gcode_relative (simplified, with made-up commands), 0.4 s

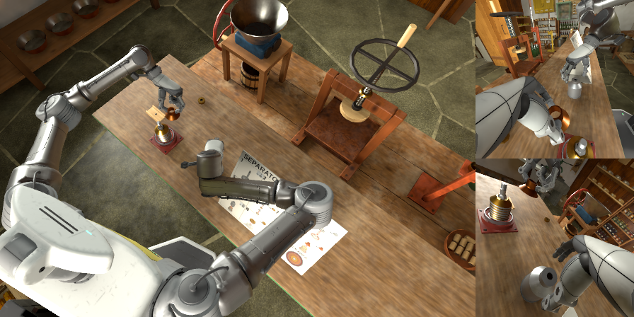R 534 -6 114, 0 0 -100, 94 35 0, 86, tips 10 0 134, 26 102 136, 7 102 135, -11 43 72. L 620 222 177, -48 -15 -87, -33 95 2, 13, tips 16 -30 122, 18 -70 123, 7 -49 68, -11 -46 60. Base. Camera 155 -298 1155, 37 18 -91, 44 -90 0

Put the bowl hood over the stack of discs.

T1 G91 G1 X-0.2 Y0.9 Z0.1 A0.0 B0.0 C0.0 S85.2
T2 G91 G1 X-18.9 Y42.0 Z9.7 A-0.2 B-0.1 C0.7 S0.0
